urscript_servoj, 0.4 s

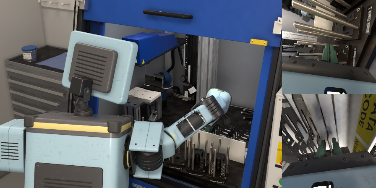R joints -48 138 36 53 -38 66 -76, 618 -452 56, 9 21 -97, -92 38 -1, 22. L joints 97 -10 -100 98 4 -72 3, 435 -250 81, 74 -57 -35, -33 16 -93, 2. Torso joints 444. Base. Camera -1190 -467 1083, 90 17 -41, 18 -98 -2
servoj([-0.8366, 2.4163, 0.6361, 0.9238, -0.6655, 1.1462, -1.3193]) # right
rq_move(203) # right
servoj([1.6904, -0.1801, -1.7511, 1.7126, 0.0729, -1.2619, 0.0526]) # left
rq_move(250) # left
set_torso([0.444])
set_base([0.000, 0.000, 0.0000])

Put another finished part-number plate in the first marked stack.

servoj([-0.8445, 2.4188, 0.6361, 0.9242, -0.6651, 1.1387, -1.3183]) # right
rq_move(248) # right
servoj([1.6079, -0.1909, -1.8069, 1.6616, -0.1081, -1.2644, 0.2008]) # left
rq_move(221) # left
set_base([0.000, 0.000, -0.0002])
